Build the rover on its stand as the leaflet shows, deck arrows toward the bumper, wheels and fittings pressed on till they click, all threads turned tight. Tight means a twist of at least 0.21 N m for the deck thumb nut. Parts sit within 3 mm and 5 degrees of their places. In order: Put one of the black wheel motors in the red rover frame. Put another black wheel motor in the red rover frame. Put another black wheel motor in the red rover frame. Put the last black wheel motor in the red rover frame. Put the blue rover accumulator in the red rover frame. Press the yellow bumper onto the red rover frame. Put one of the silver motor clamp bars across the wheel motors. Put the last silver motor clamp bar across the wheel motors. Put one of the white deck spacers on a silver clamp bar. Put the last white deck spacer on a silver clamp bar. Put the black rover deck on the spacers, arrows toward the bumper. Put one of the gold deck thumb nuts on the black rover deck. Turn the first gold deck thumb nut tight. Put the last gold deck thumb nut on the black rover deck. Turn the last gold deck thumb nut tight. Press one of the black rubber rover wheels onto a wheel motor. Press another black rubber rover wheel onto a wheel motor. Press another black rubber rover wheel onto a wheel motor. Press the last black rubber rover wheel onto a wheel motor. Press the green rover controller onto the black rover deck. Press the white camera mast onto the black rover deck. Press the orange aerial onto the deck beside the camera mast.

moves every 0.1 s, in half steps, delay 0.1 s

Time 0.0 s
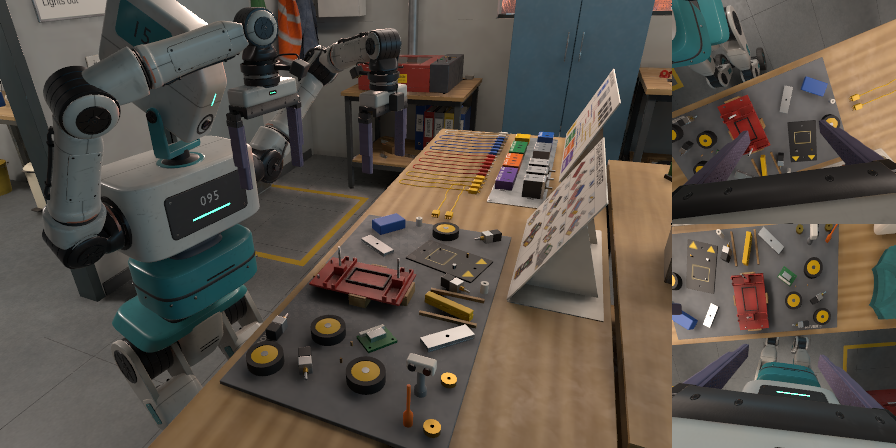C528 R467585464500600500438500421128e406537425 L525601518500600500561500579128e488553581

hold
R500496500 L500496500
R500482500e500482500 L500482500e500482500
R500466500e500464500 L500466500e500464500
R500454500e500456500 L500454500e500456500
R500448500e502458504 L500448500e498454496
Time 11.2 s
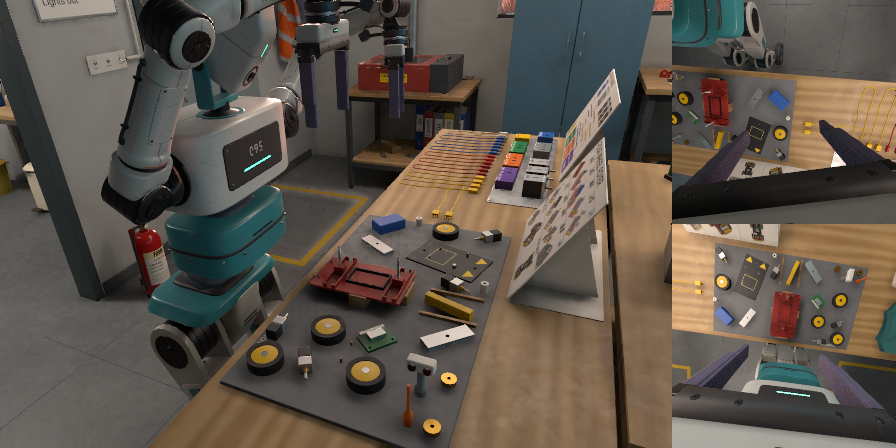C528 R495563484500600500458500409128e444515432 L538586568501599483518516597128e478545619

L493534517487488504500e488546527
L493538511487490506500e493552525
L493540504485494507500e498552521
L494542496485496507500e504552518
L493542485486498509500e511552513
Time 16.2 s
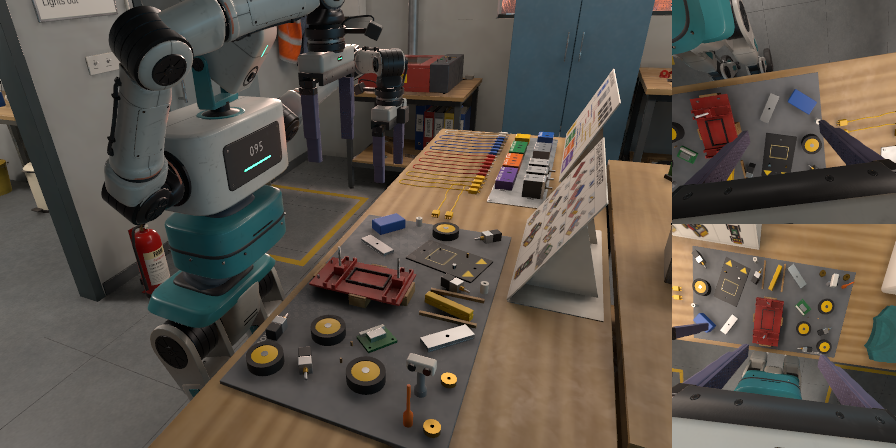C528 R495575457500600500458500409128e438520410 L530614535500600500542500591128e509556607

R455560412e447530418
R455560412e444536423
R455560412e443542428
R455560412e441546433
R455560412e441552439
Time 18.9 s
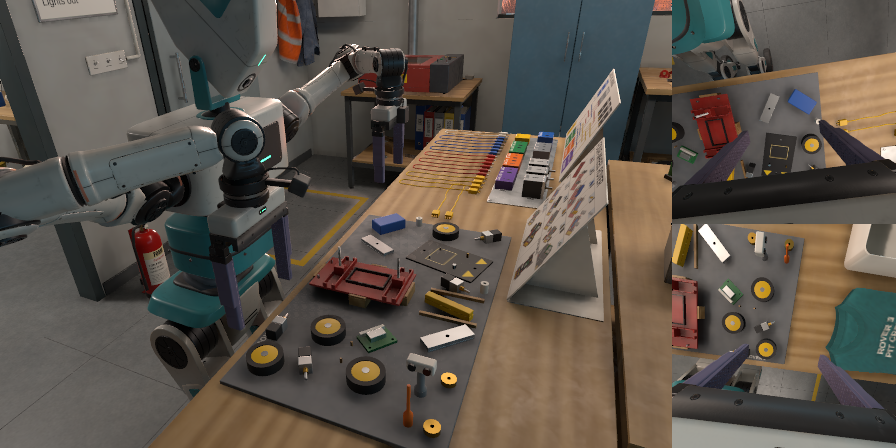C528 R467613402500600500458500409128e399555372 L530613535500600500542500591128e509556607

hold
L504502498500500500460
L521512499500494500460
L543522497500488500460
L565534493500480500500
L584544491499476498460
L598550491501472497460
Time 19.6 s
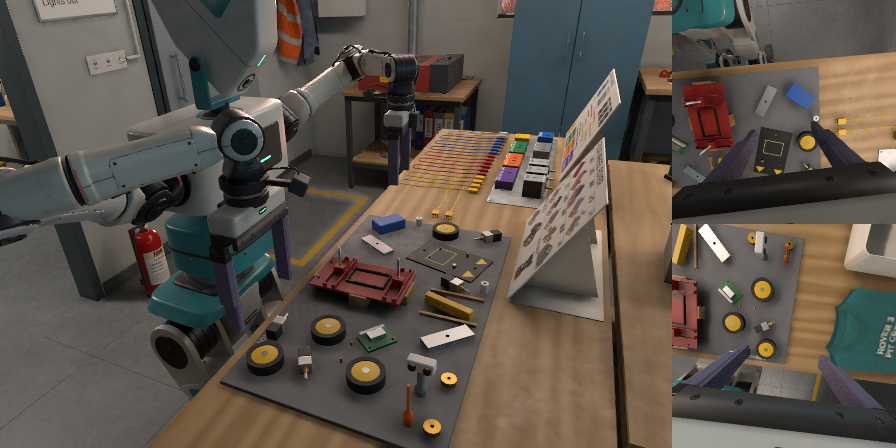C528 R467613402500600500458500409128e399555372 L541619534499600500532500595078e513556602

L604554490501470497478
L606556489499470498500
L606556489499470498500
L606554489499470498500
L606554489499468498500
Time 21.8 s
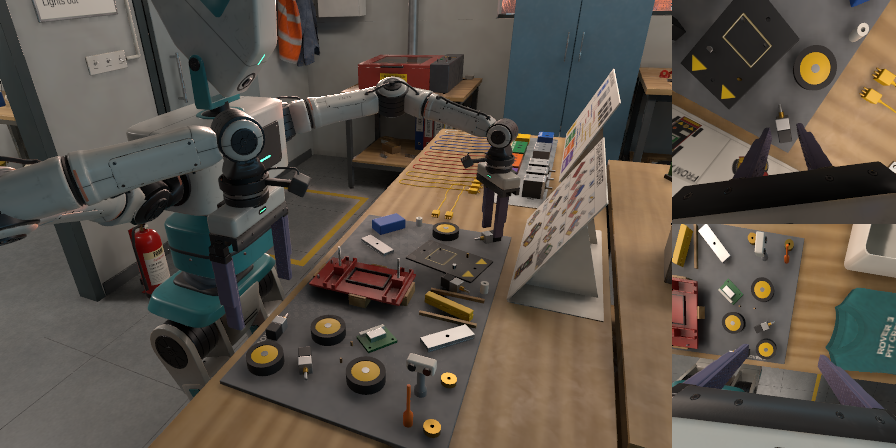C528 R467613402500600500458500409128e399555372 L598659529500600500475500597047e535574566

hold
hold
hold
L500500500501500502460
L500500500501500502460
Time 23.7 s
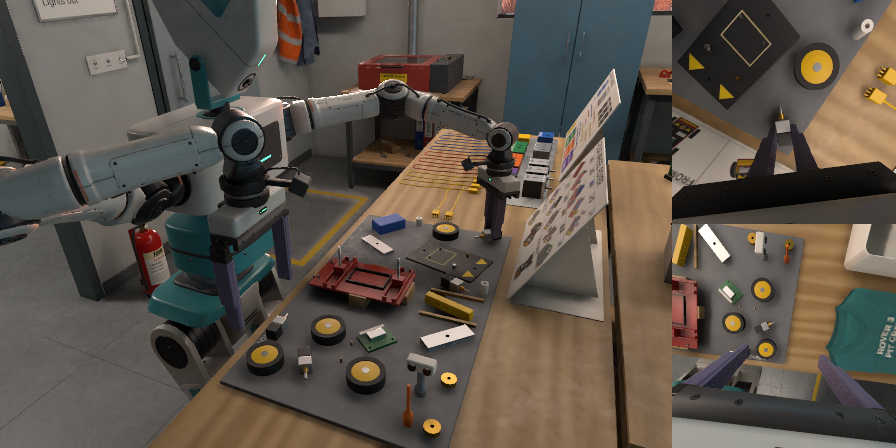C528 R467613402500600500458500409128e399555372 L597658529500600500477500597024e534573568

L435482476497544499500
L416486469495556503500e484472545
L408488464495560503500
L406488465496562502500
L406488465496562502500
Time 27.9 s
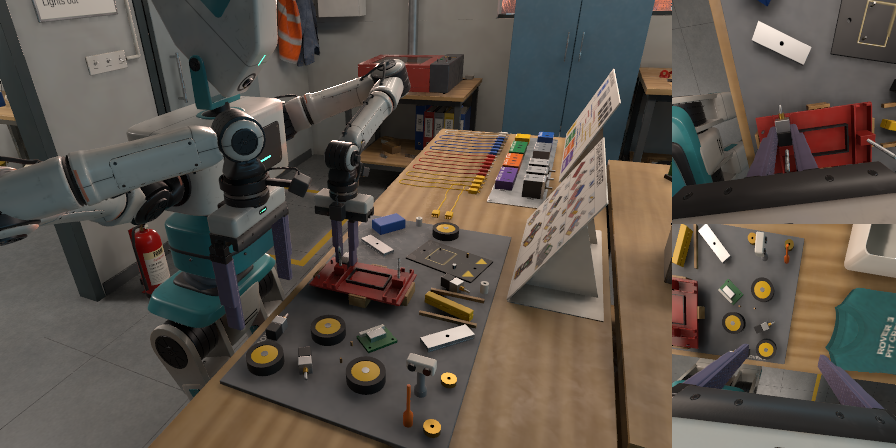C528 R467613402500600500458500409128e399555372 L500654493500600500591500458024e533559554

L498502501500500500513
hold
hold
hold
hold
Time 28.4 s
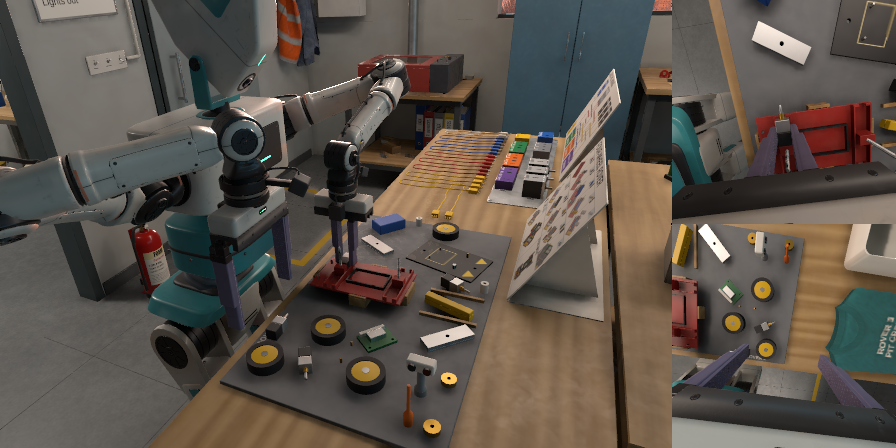C528 R467613402500600500458500409128e399555372 L500654493500600500591500458037e533559554

L500500500
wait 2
L504472500500498500500
L516450497500492500510
L550460485500472500500e494484520
L587484474500452500500e498496514
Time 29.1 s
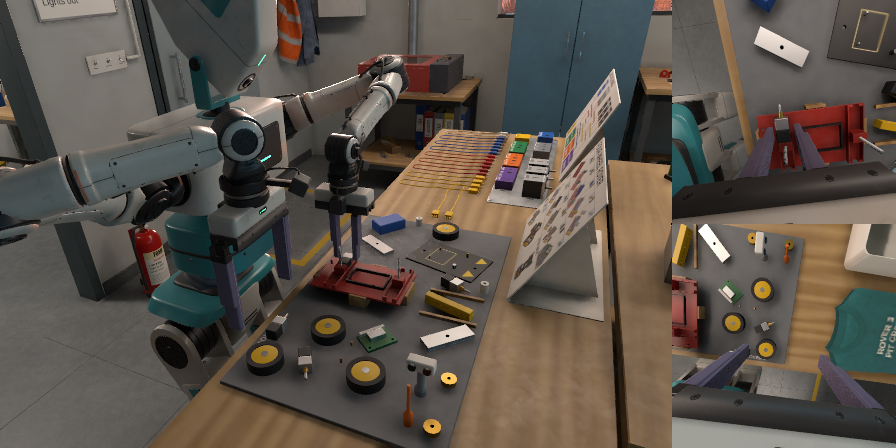C528 R467613402500600500458500409128e399555372 L503647492500600500593500463037e532556558

L610498470500442500500e502506504
L615506467500438500500e505510496
L617508466500438500500e505514482
L617508466499438498500e505516473
L617508466501438497500e506518466
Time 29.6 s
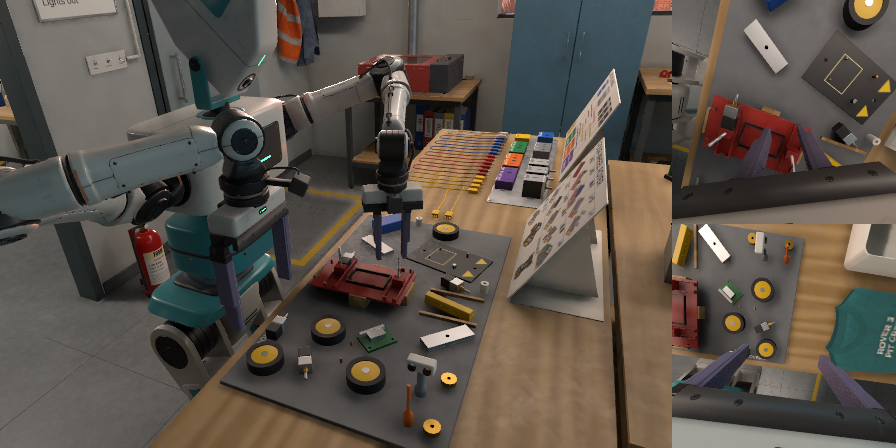C528 R467613402500600500458500409128e399555372 L533647484499600500598501518047e533560555

L613510468501438497500e505520455
L602514471499446498500e503522456
L582520476499456498500
L549526486499474498500
L519528493499490498500
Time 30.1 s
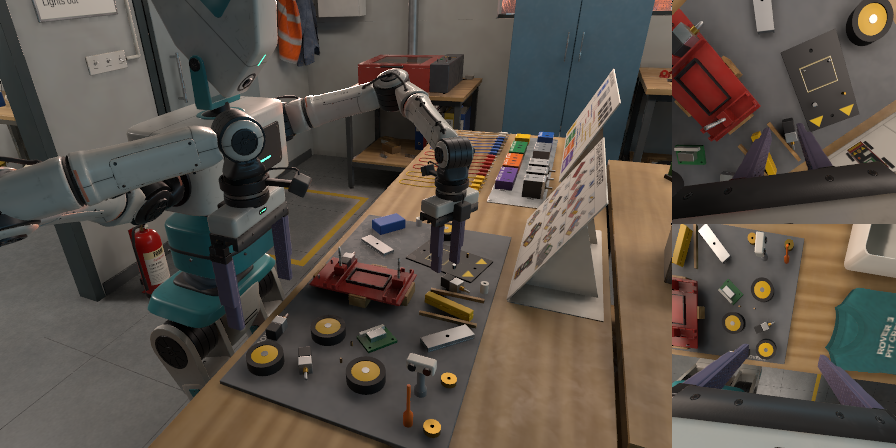C528 R467613402500600500458500409128e399555372 L560651477499600500578501563047e534566544

L504518498
L499506498
hold
hold
hold
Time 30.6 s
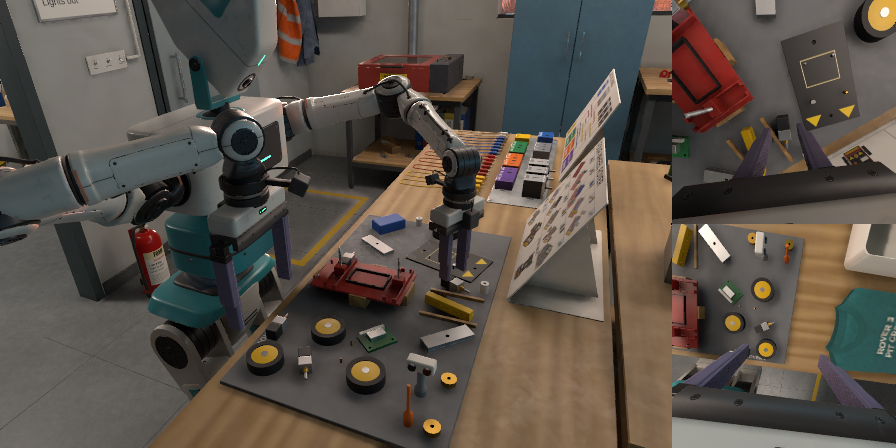C528 R467613402500600500458500409128e399555372 L561654476499600500577501564047e534567544

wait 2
L500520500
L500536500
L500532500
L500518500
L499508498
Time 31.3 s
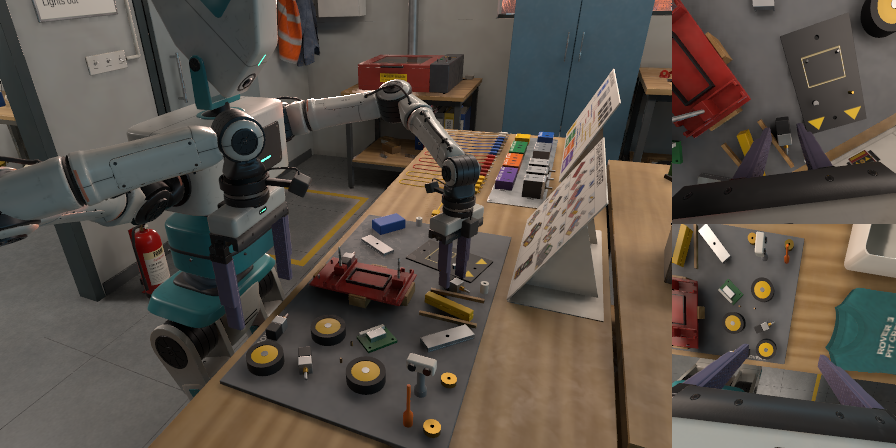C528 R467613402500600500458500409128e399555372 L561660476499600500577501564047e535571543

hold
hold
L500500500500502500460
L500500500500502500460
L500500500500500500460
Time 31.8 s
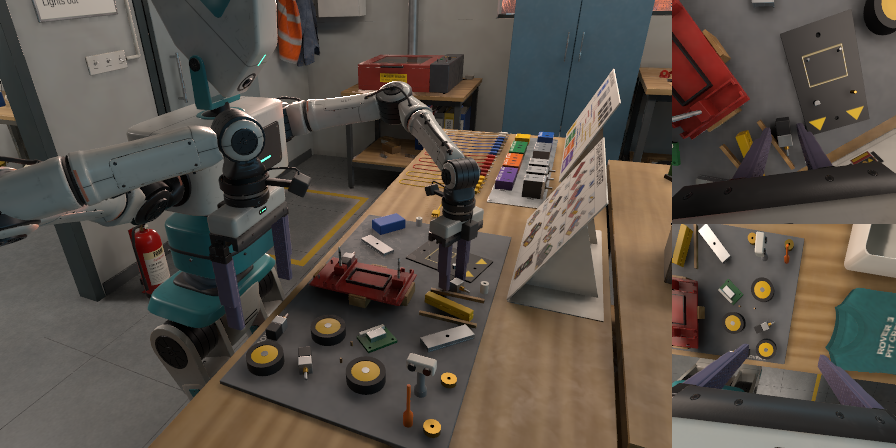C528 R467613402500600500458500409128e399555372 L561660476499600500577501564047e535571543

hold
L500500500500500500474
hold
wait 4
L500490500
L500478500
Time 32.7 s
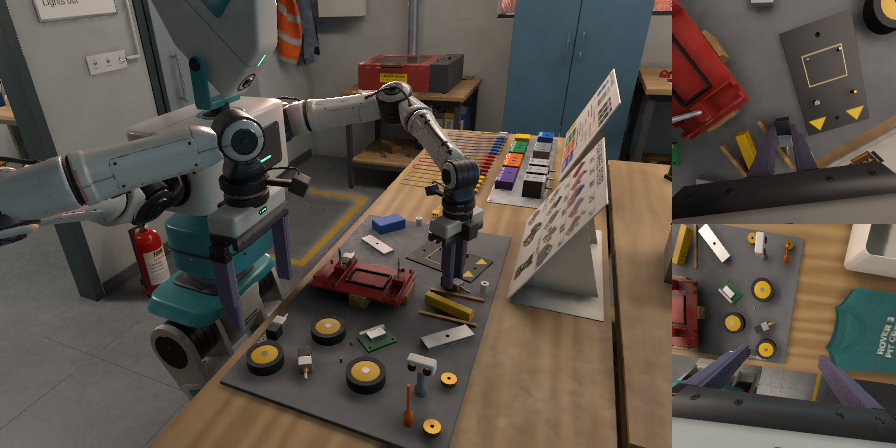C528 R467613402500600500458500409128e399555372 L561660476499600500577500564024e535571543

L497458499501502497500e495470503
L490442498501508497500e493460503
L471434490501526497500
L451438481502546495500
L440446476501556493500
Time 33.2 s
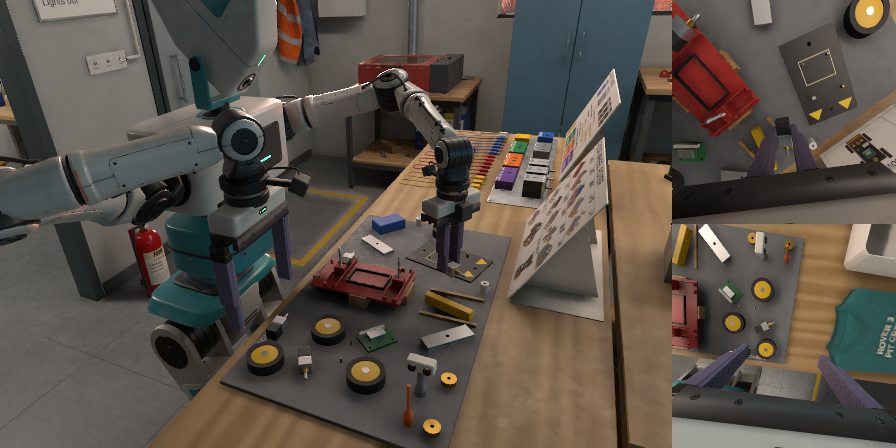C528 R467613402500600500458500409128e399555372 L555645474503600500588497547024e533562544

L435454476501558493500
L435458476501558493500e488466493
L436456473500560491500
L434458474500560491500
L435464476501558493500
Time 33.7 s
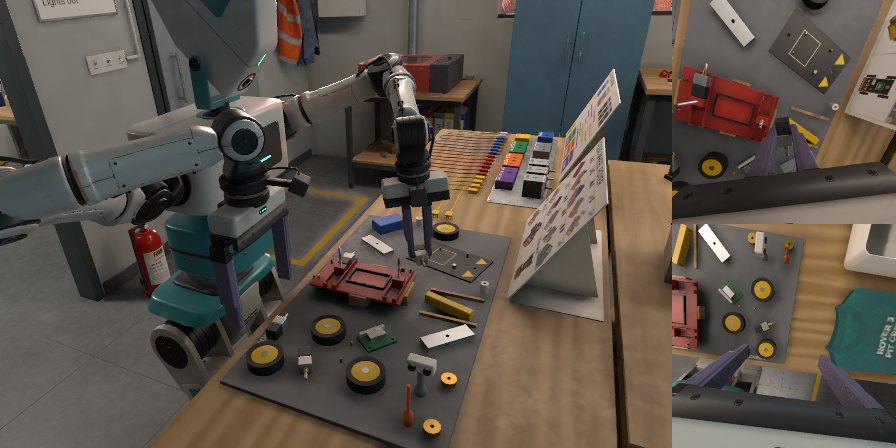C528 R467613402500600500458500409128e399555372 L537633466511599497599489493024e530553543

L442484477502552495500
L452506479502544495500e493494481
L467530487500530496500
L481546493499516498500
L495554498
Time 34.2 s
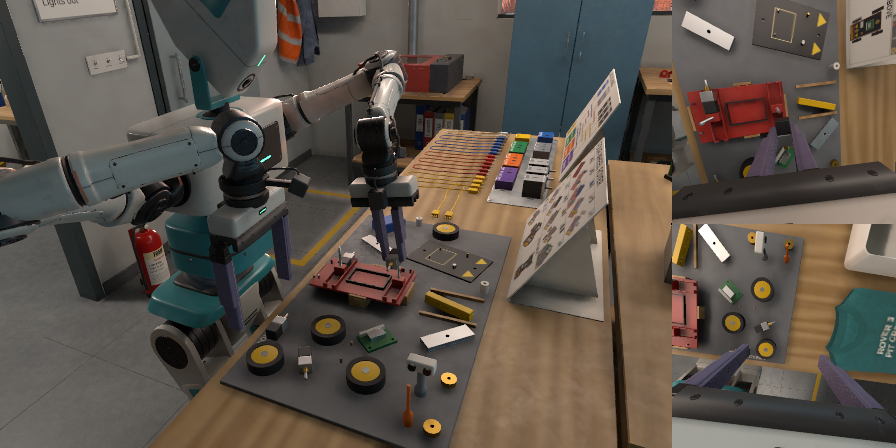C528 R467613402500600500458500409128e399555372 L526636462514599493590484459024e529553538

L500554500
L500544500
L500530500
L500514500
hold
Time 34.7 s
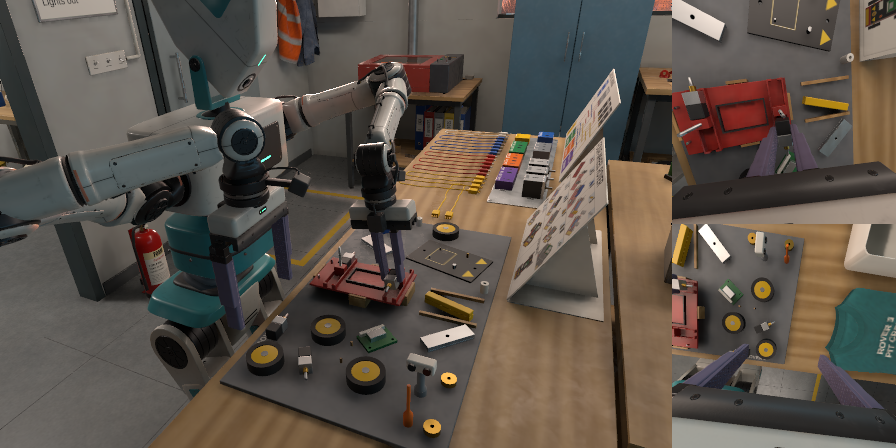C528 R467613402500600500458500409128e399555372 L526647462514599493590485459024e531559537

hold
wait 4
L500506500e497496495
L500514500
L501514502
L503512505
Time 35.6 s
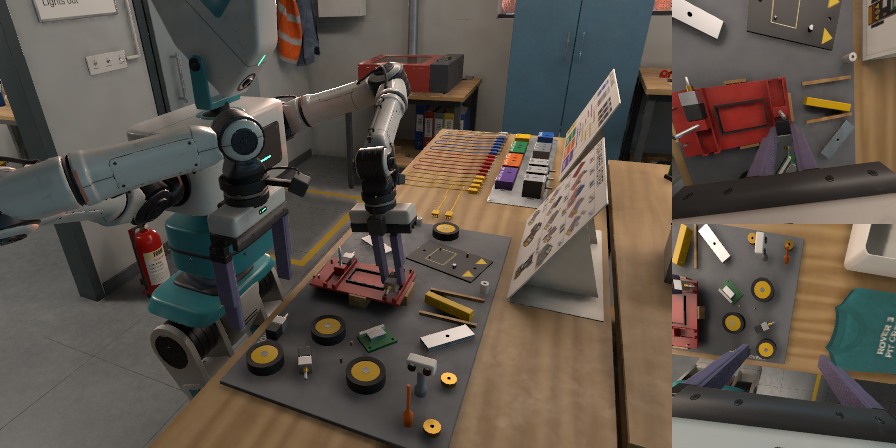C528 R467613402500600500458500409128e399555372 L526649462514599493590485459024e531559536

L502510504
L501510502502500499500
L497508504503500501500
L495504504502500504500
L497504504504500509500
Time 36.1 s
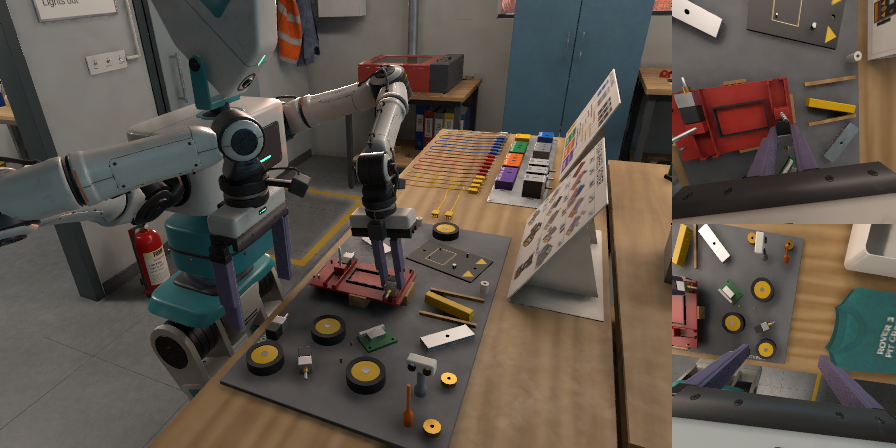C528 R467613402500600500458500409128e399555372 L525651463513599494590486459024e531560536

L500508500507500514500
L502512499508500516500
L501512497507500514500
L499506498504500509500
L499502498
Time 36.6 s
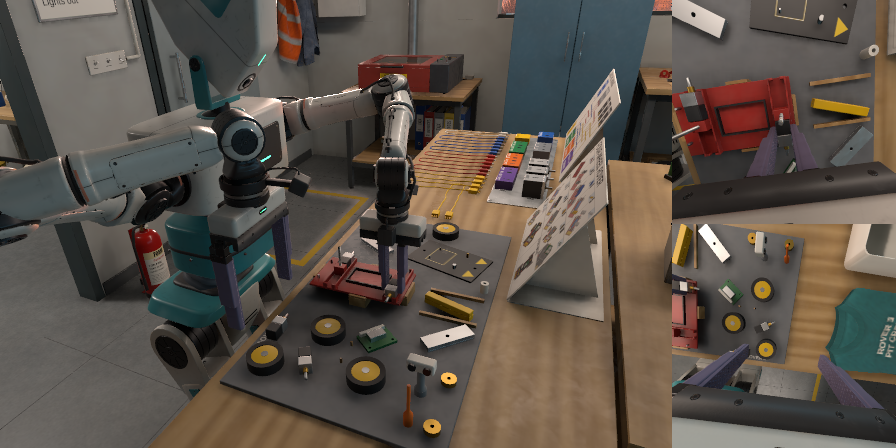C528 R467613402500600500458500409128e399555372 L526654462500600500591500458024e532566534

hold
hold
L500500500500500500513
hold
hold
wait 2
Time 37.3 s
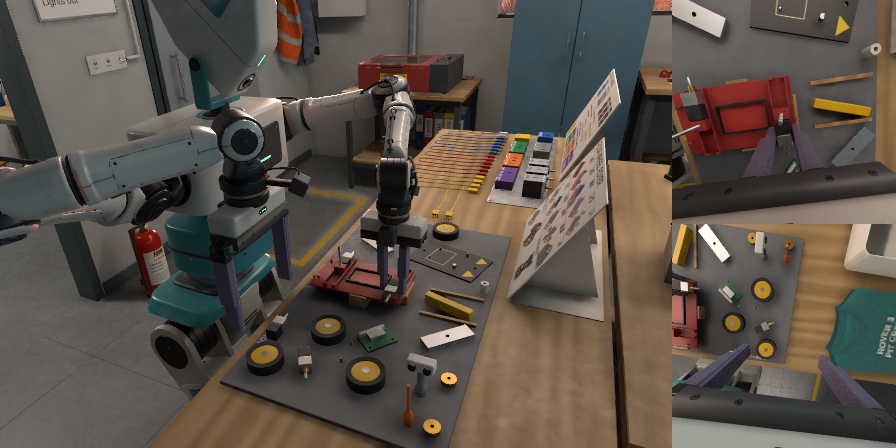C528 R467613402500600500458500409128e399555372 L526654462500600500591500458037e532566534

hold
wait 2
L497474499
L485450496498500501510e493468503
L448458483496500502500
L408482471495498503500
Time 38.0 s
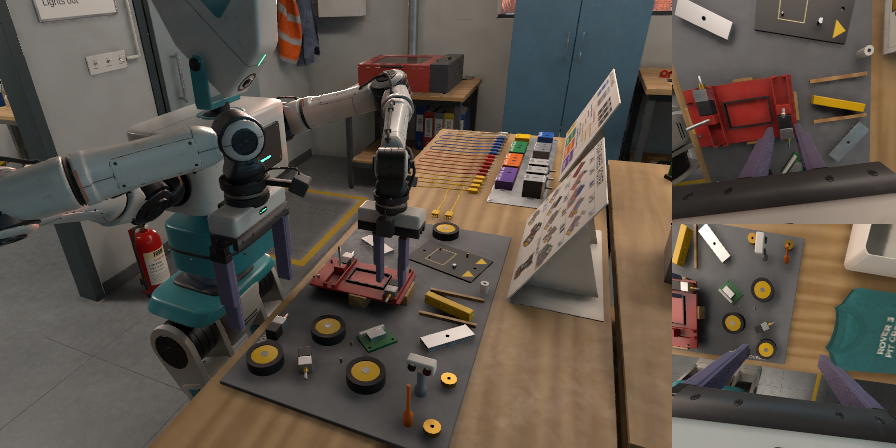C528 R467613402500600500458500409128e399555372 L520646461499600499591500458037e531561534

L386498461493498503500
L379504460491498504500e479492452
L377508461491498504500e474492446
L377508461491498504500e470494441
L379506460489500505500e466496439
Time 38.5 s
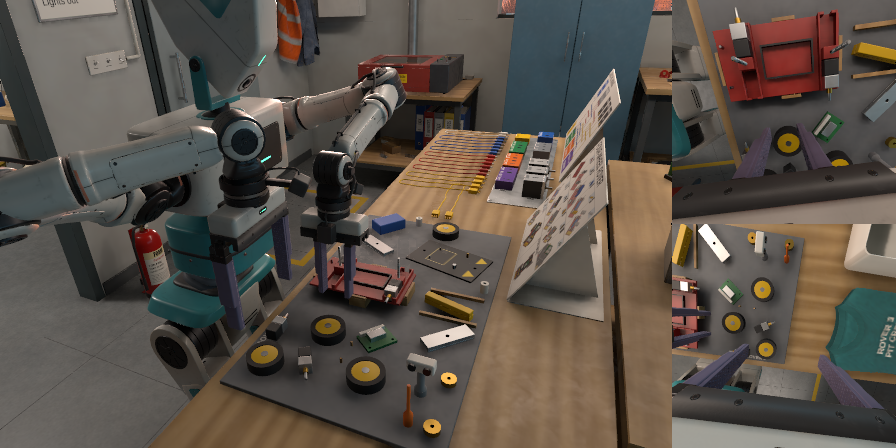C528 R467613402500600500458500409128e399555372 L488647450497600491592499460047e524559519

L382508461489500505500e462498438
L396512468492498506500e461504441
L416516473494498505500
L452522483
L481528493
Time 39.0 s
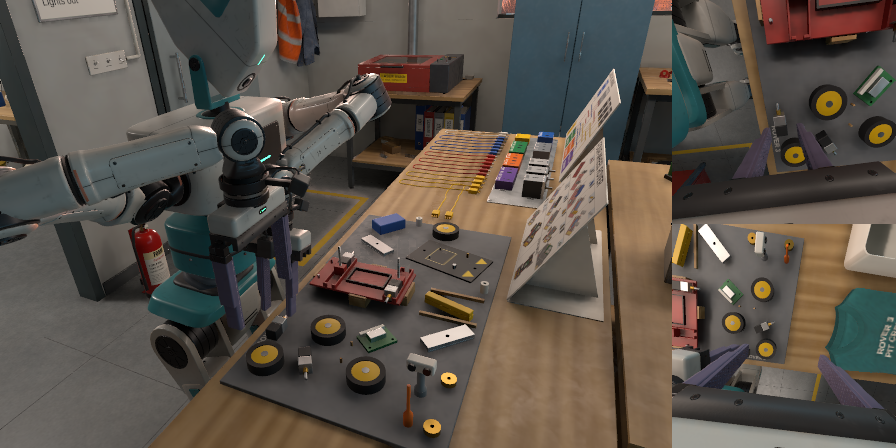C528 R467613402500600500458500409128e399555372 L463651442494599485592500461047e515560505

L497518499
hold
hold
hold
hold
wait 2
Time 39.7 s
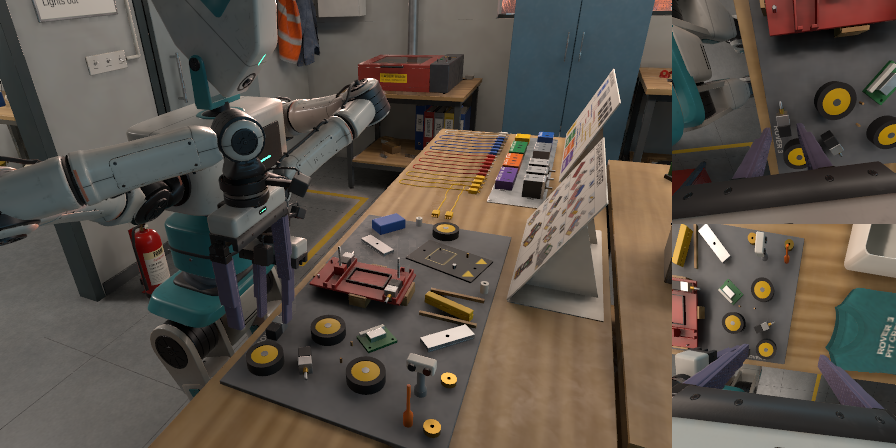C528 R467613402500600500458500409128e399555372 L463654442493599484592500461047e515561504

L502520499
L502538499
L499532498
L500516500
L500506500
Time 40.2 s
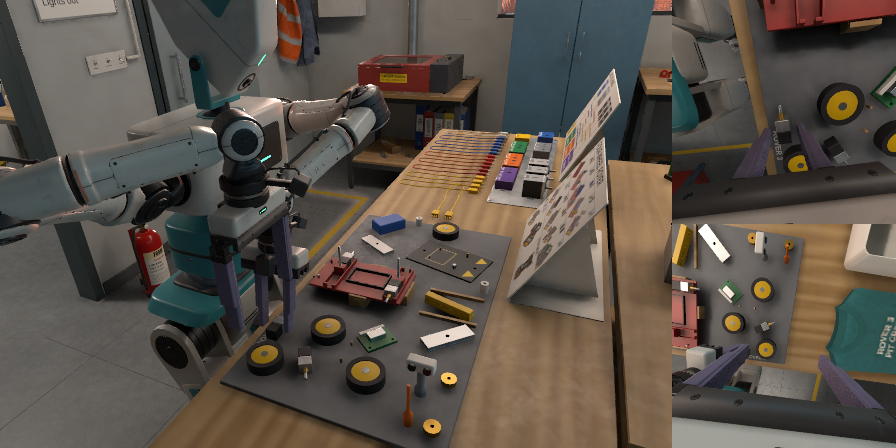C528 R467613402500600500458500409128e399555372 L463660441493599484592500461047e515564503

hold
hold
L500500500500502500460
L500500500500502500460
L500500500500500500460
L500500500500498500461
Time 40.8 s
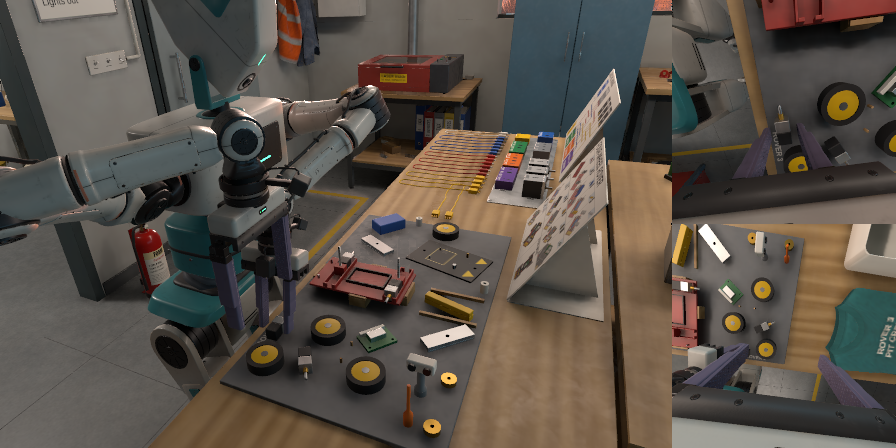C528 R467613402500600500458500409128e399555372 L463660441493599484592500460028e515565503

hold
hold
hold
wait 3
L500490500
L504480503
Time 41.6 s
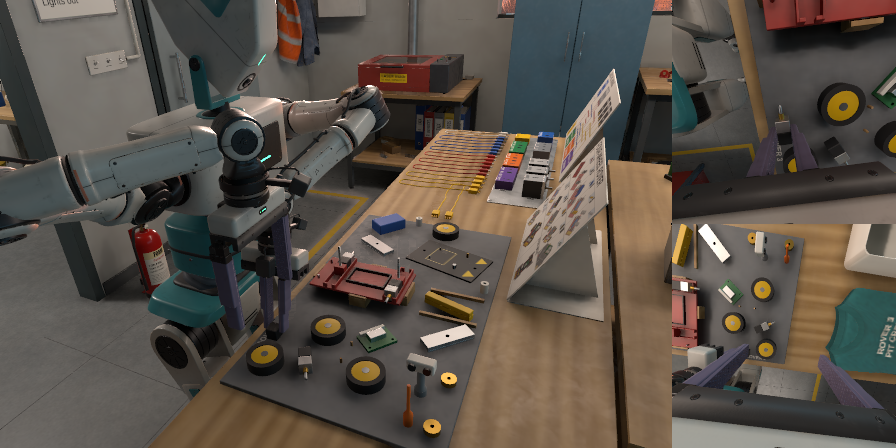C528 R467613402500600500458500409128e399555372 L463659441493599484592500461024e515564503

L520472510499502498500
L541466520498502496500e520470537
L569460533498500496500e535466563
L590456546498500496500e545470585
L600456552497502495500
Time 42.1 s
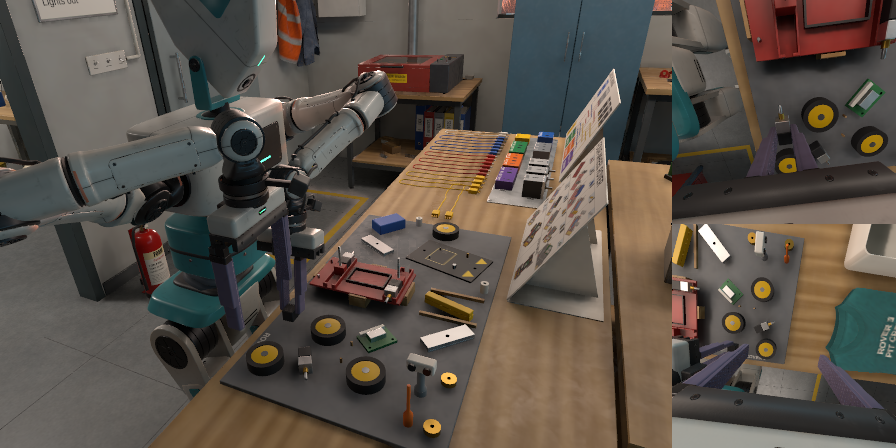C528 R467613402500600500458500409128e399555372 L477650449496598482592497460024e522557517

L604454555499502494500
L605454554499500494500
L607454553498500492500e522482602
L605454554498502492500e513486598
L605454552498502492500e508492596
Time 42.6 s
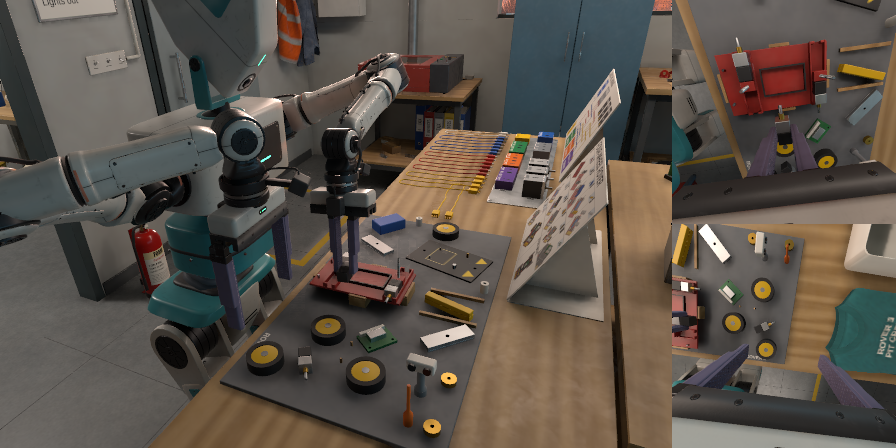C528 R467613402500600500458500409128e399555372 L506637464501598480591490459024e530553546

L602456551497500495500e503498590
L599460550499500494500
L585482544499500494500
L565508533497500495500
L541534520
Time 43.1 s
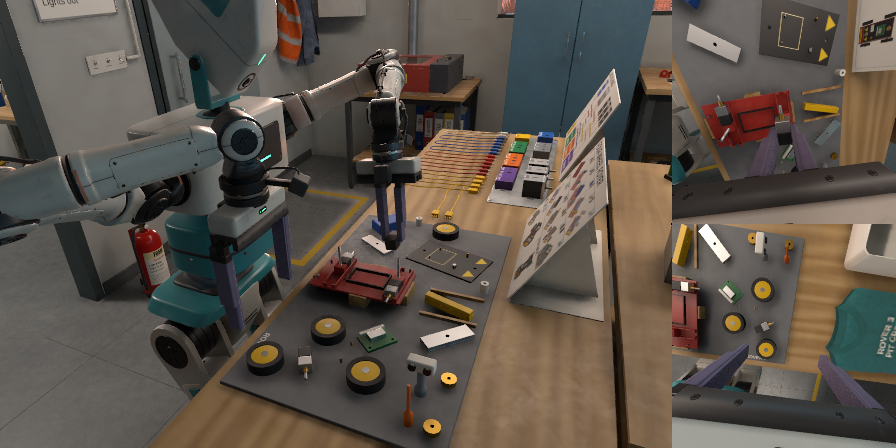C528 R467613402500600500458500409128e399555372 L530630476506597478590485459024e531556566

L522550509
L508556503e506518495
L501554502
L498544501
L500530500
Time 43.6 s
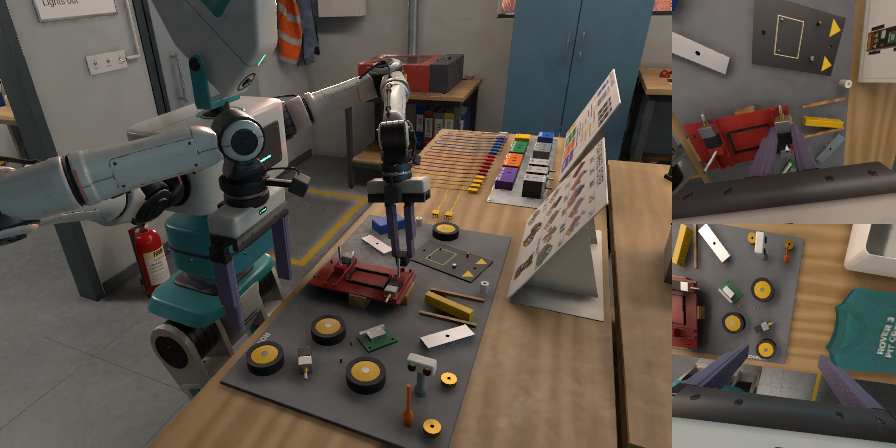C528 R467613402500600500458500409128e399555372 L533644478507597478590484459024e532561566

L500514500
hold
hold
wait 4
L500508500
L500516500502500499500
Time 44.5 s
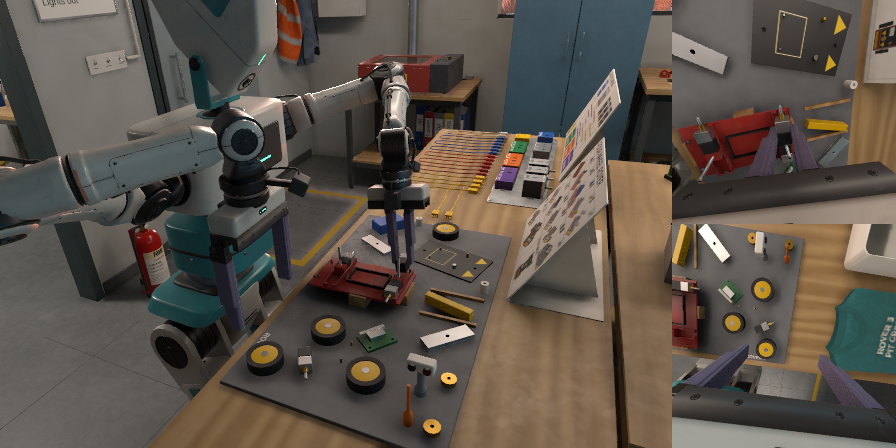C528 R467613402500600500458500409128e399555372 L533646478507597478590484459024e533563566

L498514496
L497510493
L498510496
L497510499
L496508500
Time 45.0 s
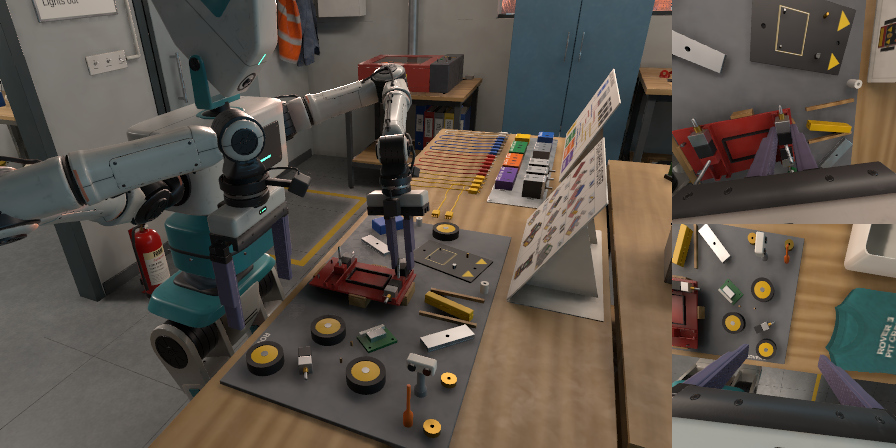C528 R467613402500600500458500409128e399555372 L533650477507597479590485459024e533564564

L494504501502500504500
L498504501505500511500
L500506500505500515500
L503512501506500517500
L503514501507500514500
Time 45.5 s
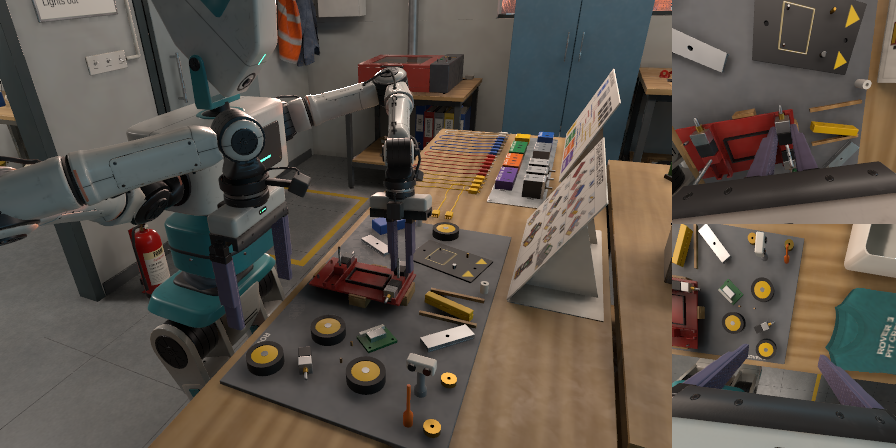C528 R467613402500600500458500409128e399555372 L532652477498598482591494458024e534567562

L500508500504500509500
hold
hold
L500502500500500500513
hold
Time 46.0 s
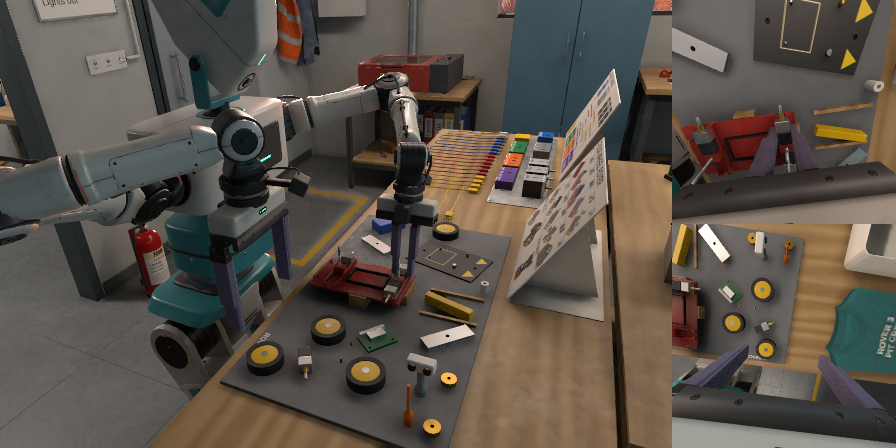C528 R467613402500600500458500409128e399555372 L532653477493598484591500458024e535568561

hold
hold
hold
hold
R506518508500514500460 L499476507e495480507
R514538515500530500460 L500454522502500499500
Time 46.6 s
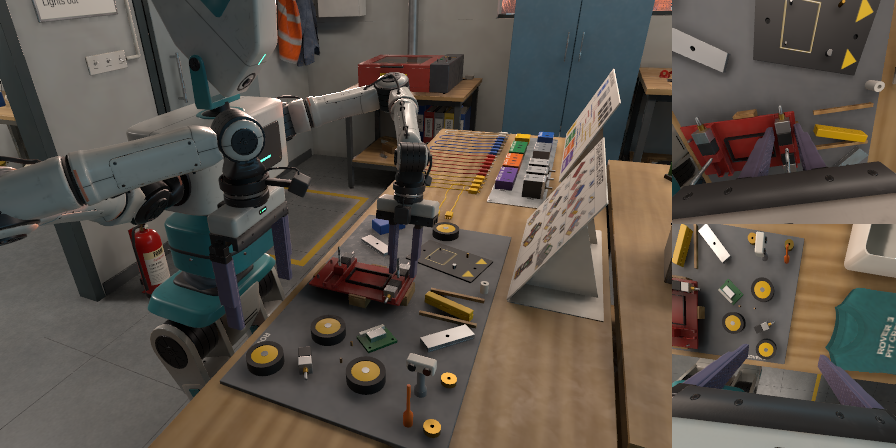C528 R468614402500600500456500410128e399555372 L532653478492599485591500458037e534567561

R518556524500544500460 L500448555505500497500
R524566531500554500500e538504495 L497454588507500497500
R527572534500560500460 L498456607509500496500
R527574534499562498460 L497454614509500496500
R525574534499562498469e552512497 L495454615510500497500e460490597
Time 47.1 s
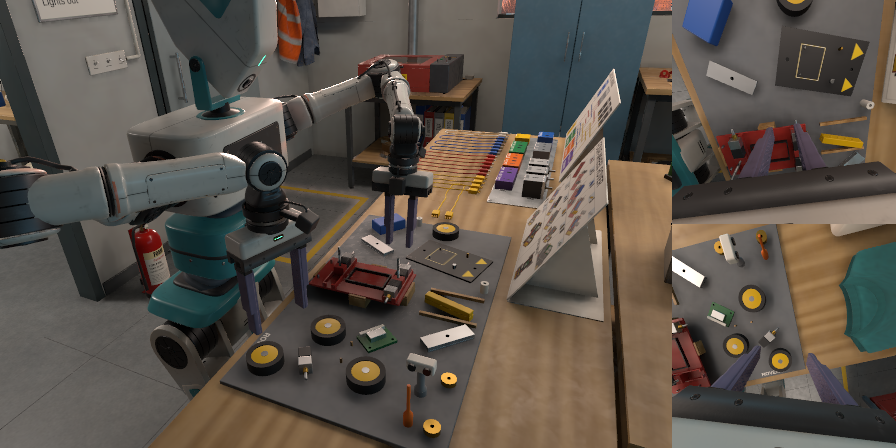C528 R474631409499600500420499440067e411555372 L532640498496599490591499458037e528561582

R525574534501560497500 L495454615510500497500e453494591
R525574528501554497500 L495456611512500497500
R520568524502546499500 L496460604512500497500
R511552515502528499500e530526499 L498468585508500498500
R504536505499510498500e512534492 L499476563506500499500
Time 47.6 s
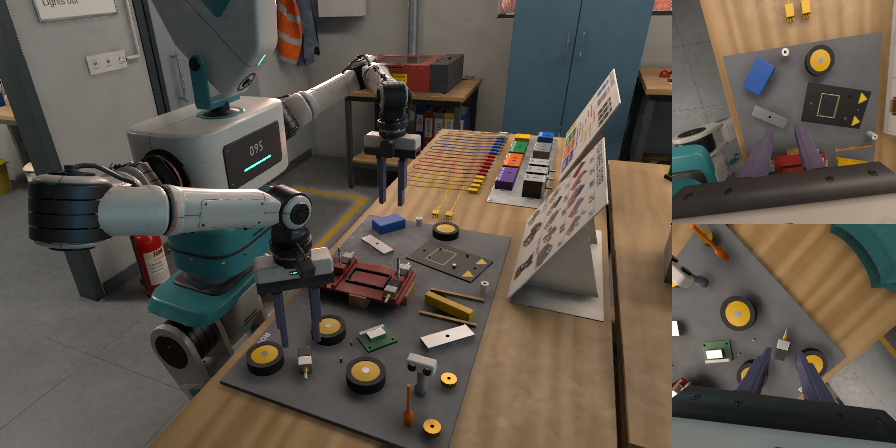C528 R479651417499600500401499485046e425559373 L530628527500600497591499458037e515564604

R500518500 L498484538506500499500
L499490521
L500496509
hold
hold
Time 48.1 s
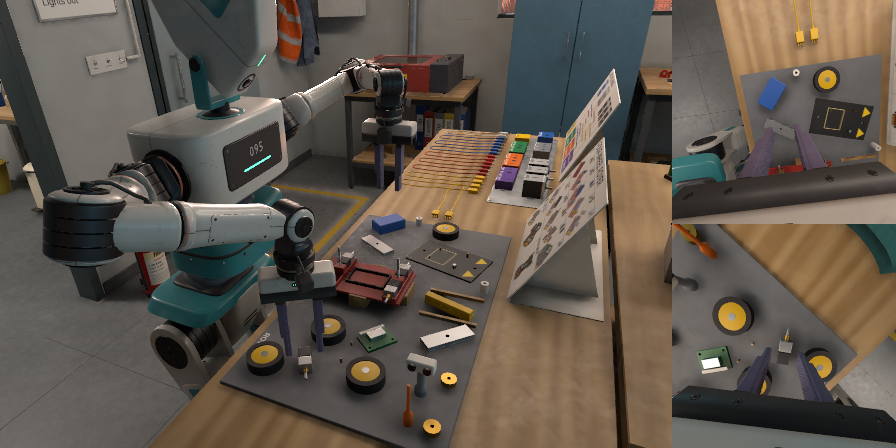C528 R480654418500600500401500487046e425562372 L530625535500600500591500458037e512565608

hold
R500500500
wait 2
R500520500
R498538501500502500500
R498532501
